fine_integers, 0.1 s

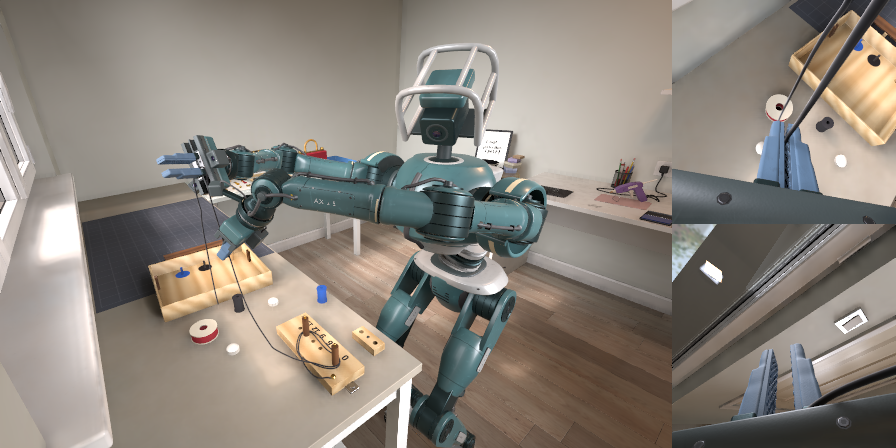R 672 -123 469, 84 51 21, -6 46 -88, 14. L 601 -121 270, 34 -57 -75, -85 -52 1, 2. Base. Camera 789 539 604, -55 -74 -39, -80 60 -3
67237,-12254,46884,-10235,9256,-4877,1439,60115,-12072,26978,23098,-12842,8672,231,0,0,0

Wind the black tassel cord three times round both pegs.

67243,-12252,46896,-10236,9256,-4877,1439,60092,-12051,26999,23100,-12828,8675,0,-16,-19,0
